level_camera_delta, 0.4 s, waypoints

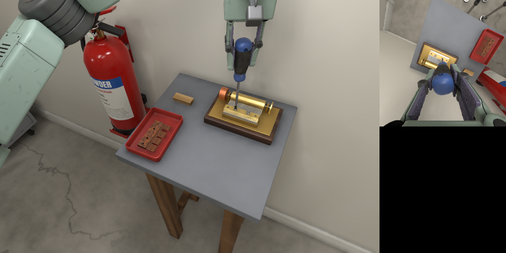R 92 325 441, 0 100 0, -100 0 5, 32. Base. Camera 547, -4 78 62, 100 5 0

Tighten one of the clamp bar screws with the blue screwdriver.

R500498500501586501491
